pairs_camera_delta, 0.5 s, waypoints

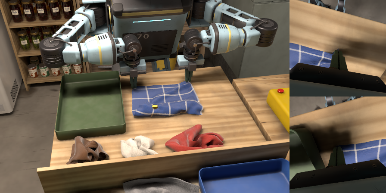R -50 -51 1379, 2 76 65, 99 -11 10, 2. L 199 -81 1406, -1 75 66, 99 -8 11, 2. Base. Camera 832, -1 -78 -62

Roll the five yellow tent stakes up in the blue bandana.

R: position x=+0 y=-11 z=-15 rotation rx=-0.5 ry=-0.3 rz=+0.3 grip=-2 | L: position x=+1 y=-11 z=-14 rotation rx=-0.9 ry=+0.4 rz=-0.5 grip=-2
